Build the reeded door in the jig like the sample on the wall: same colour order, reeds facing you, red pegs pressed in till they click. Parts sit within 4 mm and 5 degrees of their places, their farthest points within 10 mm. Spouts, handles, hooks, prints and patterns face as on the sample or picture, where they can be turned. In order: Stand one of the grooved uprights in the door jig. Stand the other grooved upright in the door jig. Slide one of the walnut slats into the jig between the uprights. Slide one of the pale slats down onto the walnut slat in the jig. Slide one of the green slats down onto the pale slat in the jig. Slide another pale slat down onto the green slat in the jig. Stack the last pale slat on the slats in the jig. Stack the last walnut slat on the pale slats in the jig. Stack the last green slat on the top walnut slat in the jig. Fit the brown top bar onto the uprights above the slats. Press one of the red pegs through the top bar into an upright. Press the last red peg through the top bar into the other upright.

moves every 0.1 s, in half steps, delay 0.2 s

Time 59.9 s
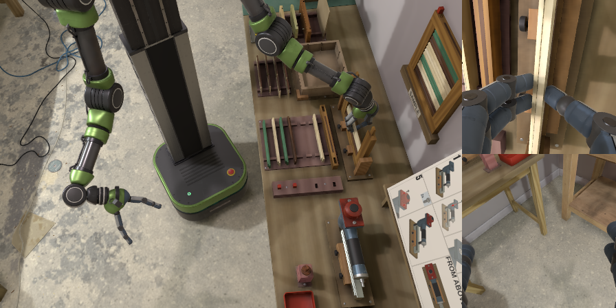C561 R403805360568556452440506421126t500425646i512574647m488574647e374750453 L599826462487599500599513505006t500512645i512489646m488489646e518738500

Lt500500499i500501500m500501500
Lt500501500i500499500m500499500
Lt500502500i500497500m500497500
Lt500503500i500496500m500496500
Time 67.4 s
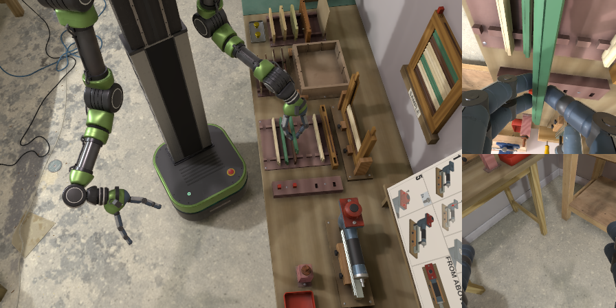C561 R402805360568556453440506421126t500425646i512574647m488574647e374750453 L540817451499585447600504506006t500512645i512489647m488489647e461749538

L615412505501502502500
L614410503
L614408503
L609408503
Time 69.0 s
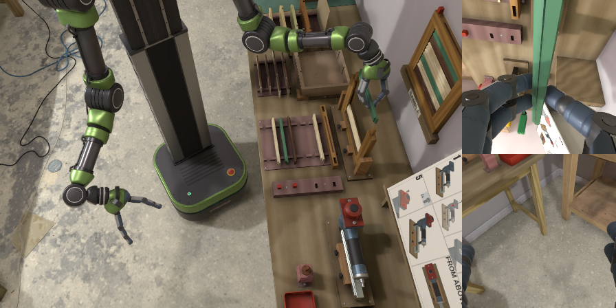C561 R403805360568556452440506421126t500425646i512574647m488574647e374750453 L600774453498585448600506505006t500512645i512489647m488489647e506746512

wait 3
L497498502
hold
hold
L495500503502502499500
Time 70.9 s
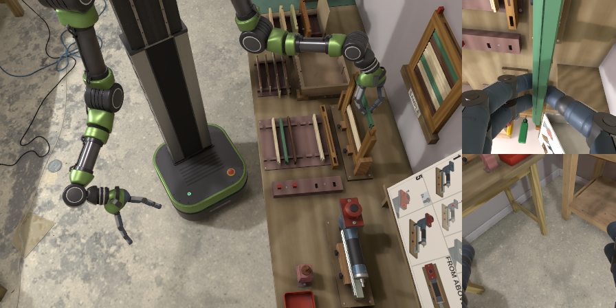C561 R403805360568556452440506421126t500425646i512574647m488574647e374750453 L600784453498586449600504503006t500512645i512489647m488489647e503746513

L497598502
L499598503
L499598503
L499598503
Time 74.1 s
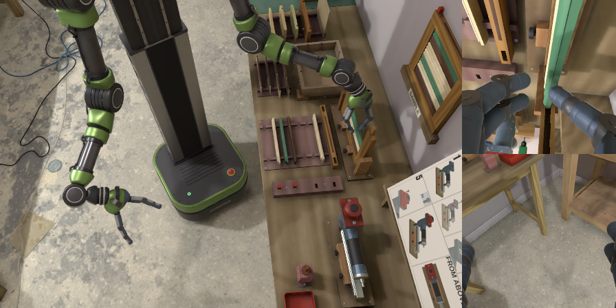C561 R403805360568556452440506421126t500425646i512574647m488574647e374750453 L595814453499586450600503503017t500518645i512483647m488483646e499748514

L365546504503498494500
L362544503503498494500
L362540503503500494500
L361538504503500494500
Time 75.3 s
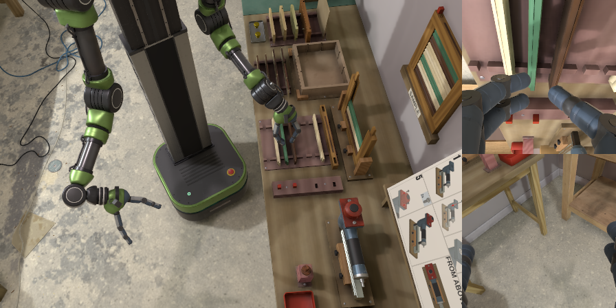C561 R402805360568556452440506421126t500425646i512574647m488574647e374750453 L529832453510589455600492506017t500518645i512483647m488483646e463749542

L489520501
hold
hold
hold
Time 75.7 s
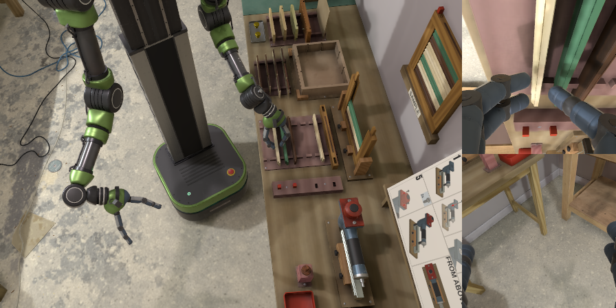C561 R403805360568556453440506421126t500425646i512574647m488574647e374750453 L522839453511589455599491506017t500518645i512483647m488483646e465749544

hold
hold
L501500502
L502500503
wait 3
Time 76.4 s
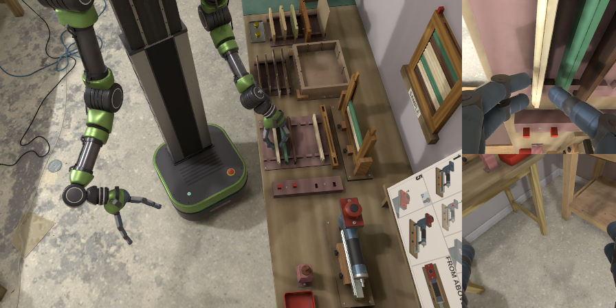C561 R402805360568556452440506421126t500425646i512574647m488574647e374750453 L522839453510589455599492506017t500518645i512483647m488483646e465749544

hold
L500508500i500501499
L502520499t500497499i500504499m500502500
L502530499t500498500i500502500
L502532499t500496499i500503499m500503499
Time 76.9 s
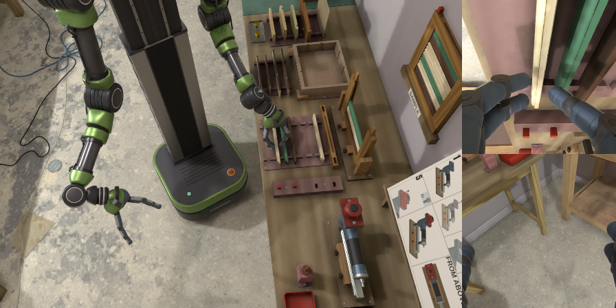C561 R402805360568556452440506421126t500425646i512574647m488574647e374750453 L522839453510589455599492506017t500518645i512483647m488483646e465749544

L500528500t500500501i500500501m500501500
L498522501501500497500t500498499i500503499m500502499
L497514502t500501501i500499501m500500501
Li500499500
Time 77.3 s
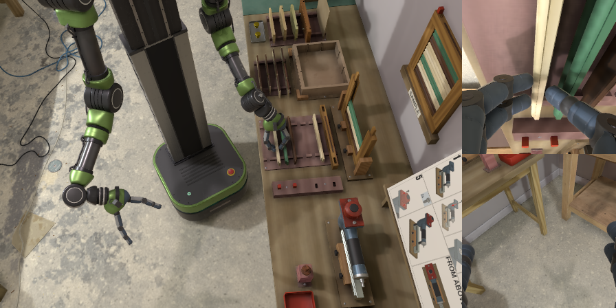C561 R402805360568556453440506421126t500425646i512574647m488574647e374750453 L522844452510589455599492506012t500515645i512486646m488486646e466750541

Lm500499501
hold
hold
Lt500495500i500505500m500505500
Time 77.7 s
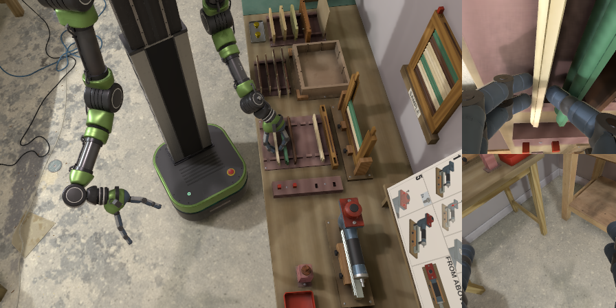C561 R402805360568556452440506421126t500425646i512574647m488574647e374750453 L522846452511589455599491506013t500516646i512485647m488485647e467750541

hold
Lt500494500i500505500m500505500
Lt500495498i500503499m500503499
Lt500488494i500509496m500509496
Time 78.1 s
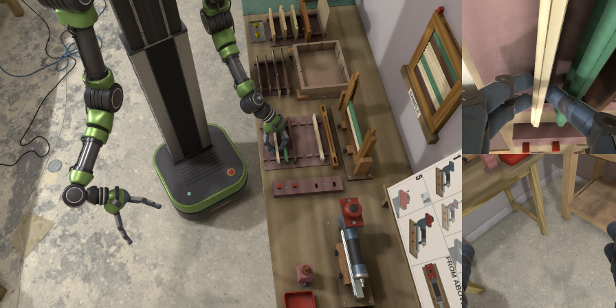C561 R402805360568556452440506421126t500425646i512574647m488574647e374750453 L522846452511589456599491506009t500514646i512487647m488487647e467750541

Lt500481489i500515492m500515492
L499494503t500480489i500516492m500517492
L499482503t500480490i500517493m500518492
L499462503i500516493
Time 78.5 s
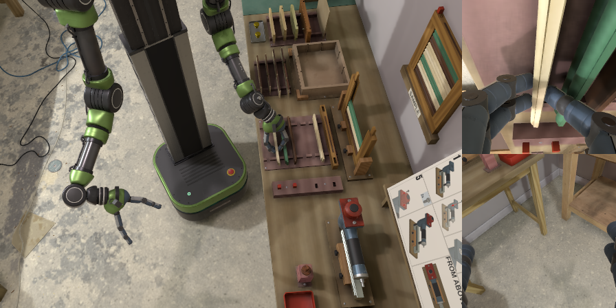C561 R402805360568556452440506421126t500425646i512574647m488574647e374750453 L522846452511589456599491506006t500512645i512488647m488488647e467750540

L504440503
L522422502499500503500
L548410501
L576408501500500504500
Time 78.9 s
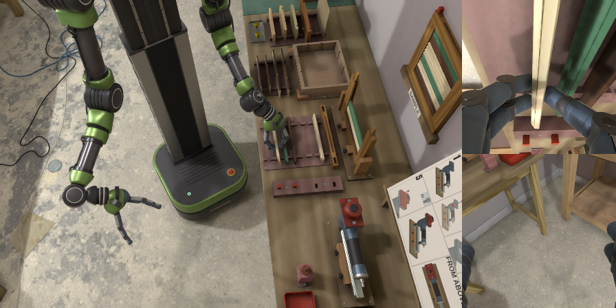C561 R402805360568556452440506421126t500425646i512574647m488574647e374750453 L522841452511589455599491506006t500511645i512488646m488488646e466749543

L596410499500500504500
L605412499500502504500
L607414500500502504500
L608414502500502504500
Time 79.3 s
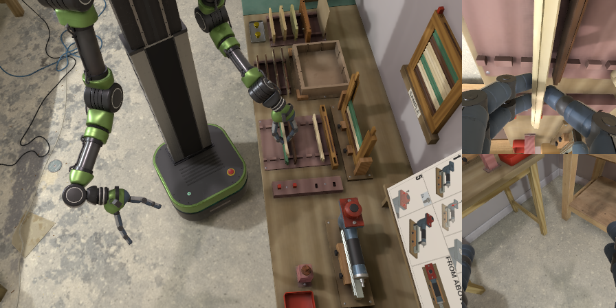C561 R402805360568556452440506421126t500425646i512574647m488574647e374750453 L532827452509589455600493506006t500511645i512488646m488488646e462749542

L608414502500502504500
L607412503500502504500
L606410501500502504500
L603410500
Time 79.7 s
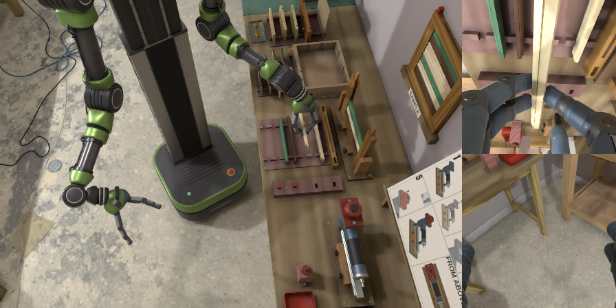C561 R402805360568556453440506421126t500425646i512574647m488574647e374750453 L549813452506589455600496505006t500511645i512488646m488488646e465751533

L603408500500500504500
L601408501500500504500
L600404499500500504500
L598404500500502504500
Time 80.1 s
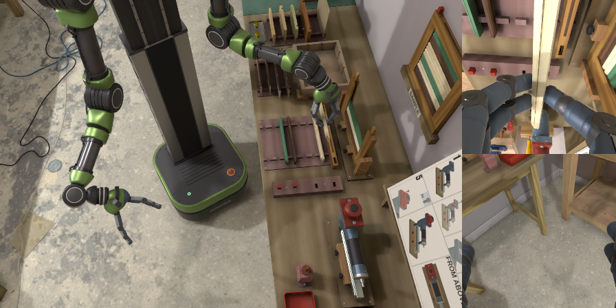C561 R403805360568556452440506421126t500425646i512574647m488574647e374750453 L567798452503589455600499505006t500511645i512488646m488488646e475752524

L596402499500502504500
L595412502500500504500
L595426502500500504500
L583450502
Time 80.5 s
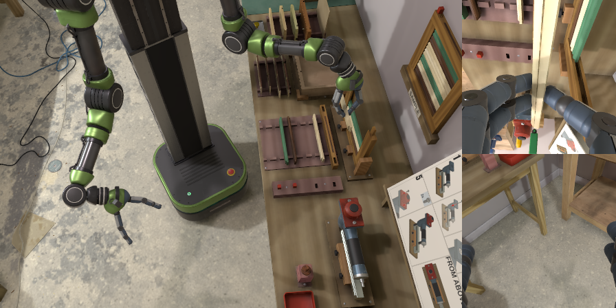C561 R403805360568556452440506421126t500425646i512574647m488574647e374750453 L583783452500589455600502504006t500511645i512488646m488488646e490750516

L564476504
L540494503
Lt500482491i500517492
hold
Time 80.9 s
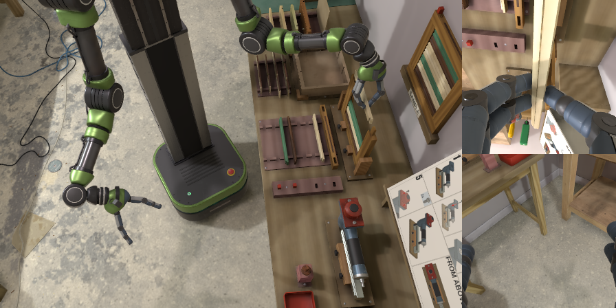C561 R403805360568556452440506421126t500425646i512574647m488574647e374750453 L597773452498589455600504504006t500511645i512488646m488488646e505746511

hold
hold
hold
hold
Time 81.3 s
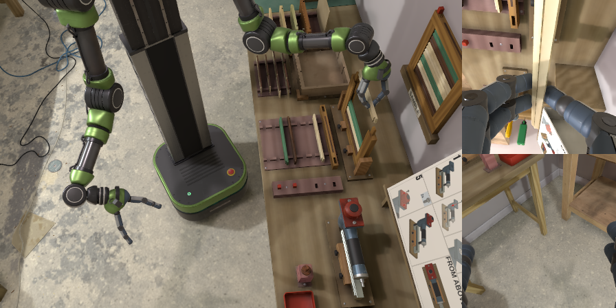C561 R403805360568556452440506421126t500425646i512574647m488574647e374750453 L600774453498589455600504504006t500511645i512488646m488488646e507745510

L497498499
hold
hold
hold
L497502504501500502500
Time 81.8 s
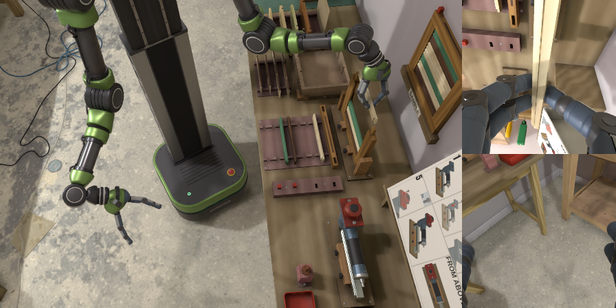C561 R403805360568556452440506421126t500425646i512574647m488574647e374750453 L600774452498589455600504504006t500511645i512488646m488488646e506745510

L497506504
L499512503
L499516503
L499522503
L497528504
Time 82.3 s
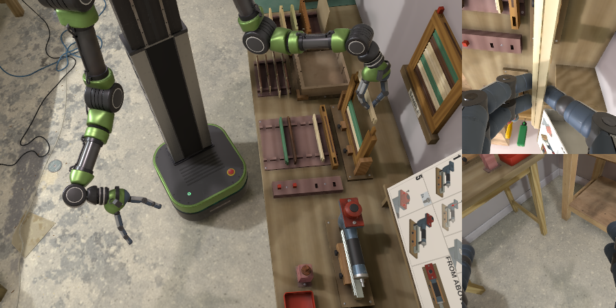C561 R403805360568556452440506421126t500425646i512574647m488574647e374750453 L600775452498589455600504504006t500511645i512488646m488488646e506745510

L498534501
L498538501
L498538501
L498538501
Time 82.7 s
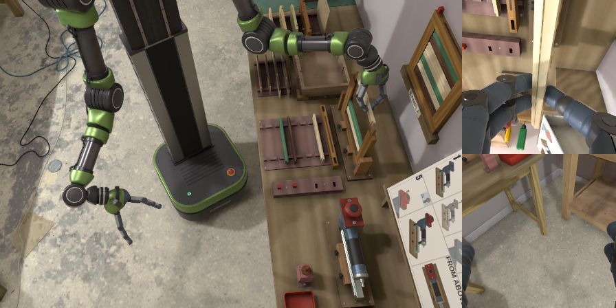C561 R403805360568556452440506421126t500425646i512574647m488574647e374750453 L600780453498589455600505504006t500511645i512488646m488488646e506745511

L497556504
L497576504
L497596504
L498602501
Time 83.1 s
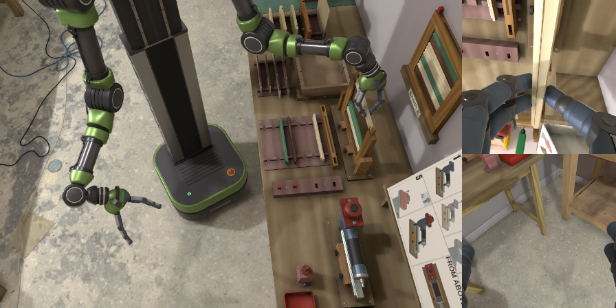C561 R403805360568556452440506421126t500425646i512574647m488574647e374750453 L600788452498589455600505504006t500511645i512488646m488488646e505746511

L498604501
L498598501
L498574501
L498548501
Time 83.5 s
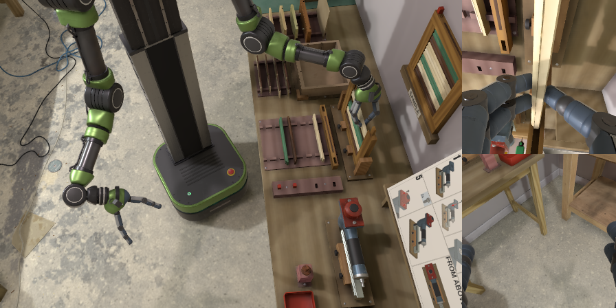C561 R403805360568556452440506421126t500425646i512574647m488574647e374750453 L600805452497589455600505504006t500511645i512488646m488488646e504746511

hold
hold
hold
hold
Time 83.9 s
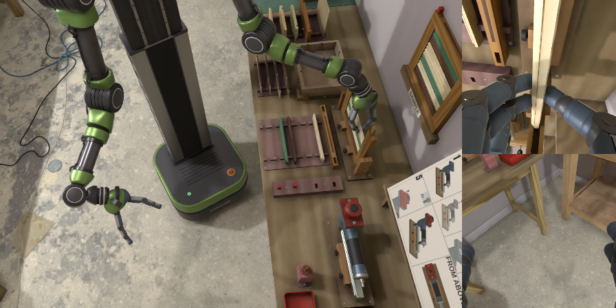C561 R403805360568556452440506421126t500425646i512574647m488574647e374750453 L600813452498589455600505504006t500511645i512488646m488488646e506745511

Lt500491496i500509496m500510496
L499500503t500499500i500501500m500501500
Lt500501500i500498500m500498500
Lt500502500i500497500m500497500
Lt500503500i500497500m500497500
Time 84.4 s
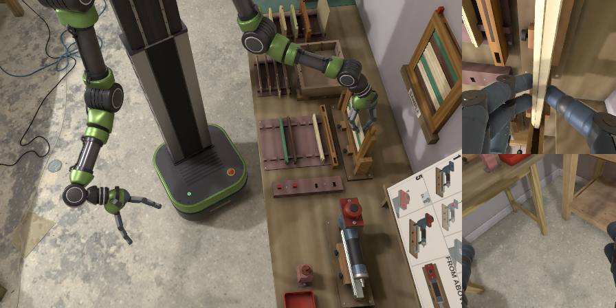C561 R403805360568556452440506421126t500425646i512574647m488574647e374750453 L600813452498589455600504504008t500513645i512488647m488488647e506745511

hold
Li500498500m500498500
Lt500502500
L498492501
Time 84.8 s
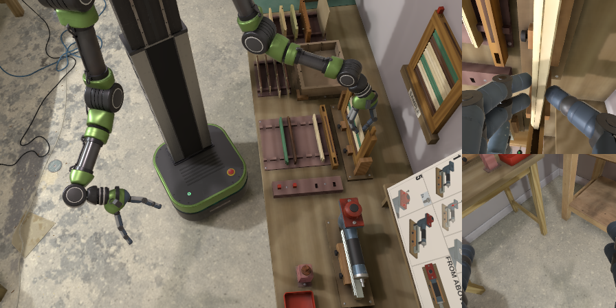C561 R403805360568556452440506421126t500425646i512574647m488574647e374750453 L600813452498589455600505504015t500516645i512484647m488484647e506745511

L498482501t500502500
L495466503
L490452503
L473456506503500496500
L452474508503498494500
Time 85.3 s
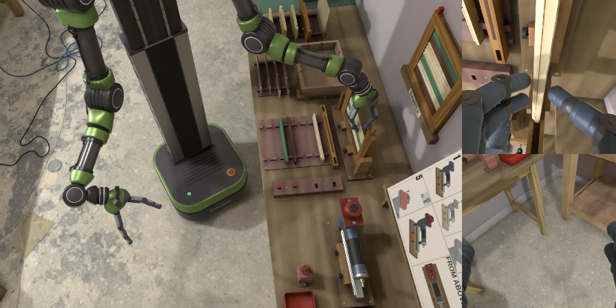C561 R403805360568556452440506421126t500425646i512574647m488574647e374750453 L600810453498589455600504504017t500518645i512484647m488484647e505746511

L430506514506498490500
L412538519508498489500
L405564523508498486500
L406582525508498486500
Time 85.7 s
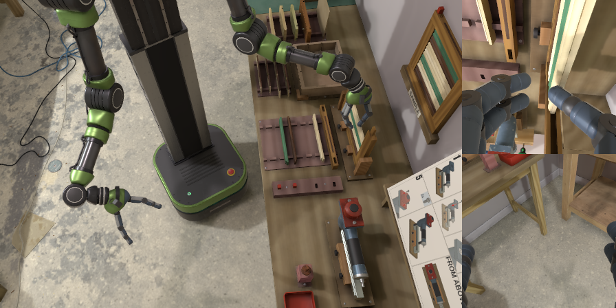C561 R403805360568556452440506421126t500425646i512574647m488574647e374750453 L592807454502590457600501505017t500518645i512484647m488484647e498748513

L411592524508498486500
L415596524508498486500
L423596522508498486500
L435594520508498489500
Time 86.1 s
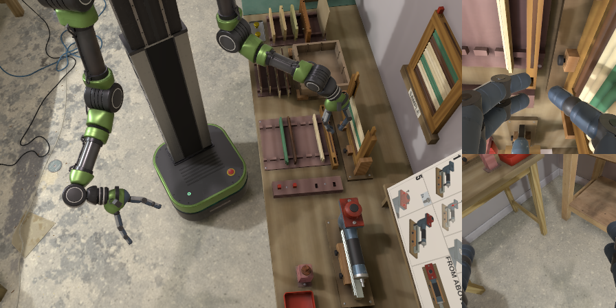C561 R402805360568556452439506421126t500425646i512574647m488574647e374750453 L577820457509592462600493506017t500518645i512484647m488483647e483751519

L453580515
L473562508
L487538505
L497520502
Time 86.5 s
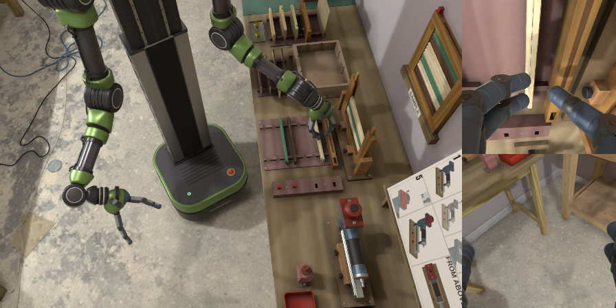C561 R402805360568556452440506421126t500425646i512574647m488574647e374750453 L567835460515593466599487507017t500518645i512484647m488483647e476752523

hold
hold
hold
hold
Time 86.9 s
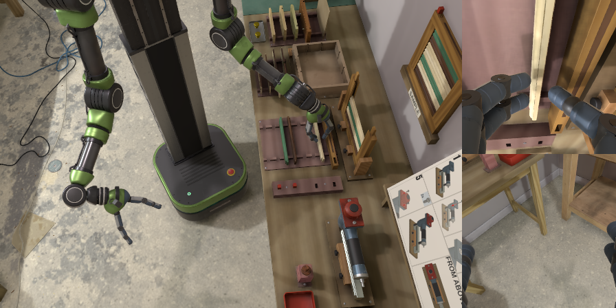C561 R403805360568556452440506421126t500425646i512574647m488574647e374750453 L566839460515593466599487507017t500518645i512484647m488483647e477752523

hold
L501498502
L502498503
hold
L502498503
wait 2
L501510502501500497500t500498500i500502500m500502500
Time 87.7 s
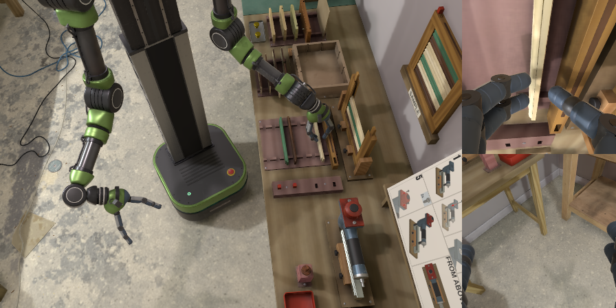C561 R403805360568556452440506421126t500425646i512574647m488574647e374750453 L566839460515593466599487507017t500518645i512484647m488483647e477752523

L501520502t500497499i500503499m500503499
L501530502t500498500i500502500m500502500
L500532500t500498499i500502499m500503499
L497528502t500501500i500499500m500499500
L494522501t500500501m500499500
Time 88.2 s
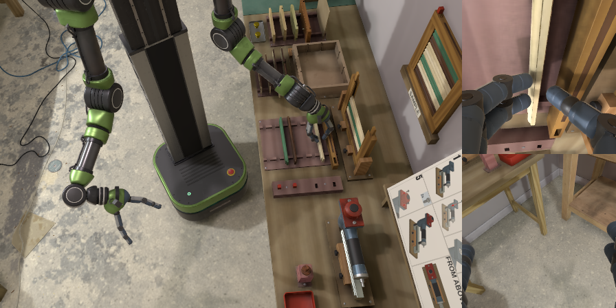C561 R402805360568556452440506421126t500425646i512574647m488574647e374750453 L567841460516593467599486507013t500516645i512486646m488486646e478751522

Li500500501
L497506502t500499500i500501500m500502500
Lt500501500i500501500m500500501
hold
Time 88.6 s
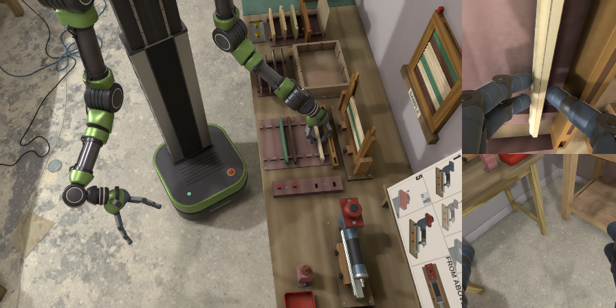C561 R403805360568556452440506421126t500425646i512574647m488574647e374750453 L566846460516593467599485507013t500515645i512485646m488485646e480751521

Lt500501500m500499500
hold
Lt500496500i500505500m500506499
Lm500505500
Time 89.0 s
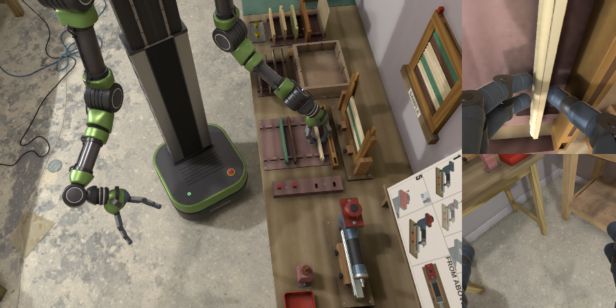C561 R402805360568556452440506421126t500425646i512574647m488574647e374750453 L566846460516593467599485507013t500515645i512485646m488485647e480751521

Lm500505500
Lt500497499i500503499m500502499
Lt500489495i500509496m500508496
Lt500482490i500514493m500514493
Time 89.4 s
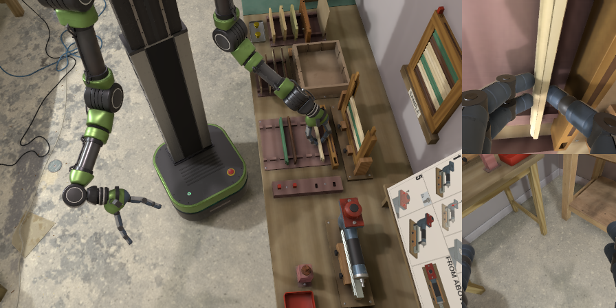C561 R402805360568556452440506421126t500425646i512574647m488574647e374750453 L566846460516593467599486507009t500514646i512488647m488488647e480751521

L500494500t500480490i500516493m500515493
L498484501i500516493m500516493
L496464500
L494440501
